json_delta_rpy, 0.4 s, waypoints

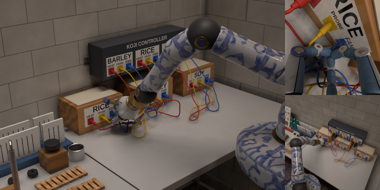R 694 228 844, 76 -5 -64, 26 -89 38, 1, tips 0 -11 133, 3 2 129, -10 2 132. Base. Camera -499 1108 1548, 70 -60 -38, -65 -76 -1

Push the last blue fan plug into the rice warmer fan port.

{"arm": {"position": {"x": -4.3, "y": -1.9, "z": -0.2}, "rotation": {"roll": -0.1, "pitch": -0.2, "yaw": -0.1}, "thumb": {"thumb_x": 0.0, "thumb_y": 12.8, "thumb_z": -8.6}, "index": {"index_x": -8.8, "index_y": -5.1, "index_z": -7.6}, "middle": {"middle_x": 16.7, "middle_y": -5.8, "middle_z": -11.7}}}
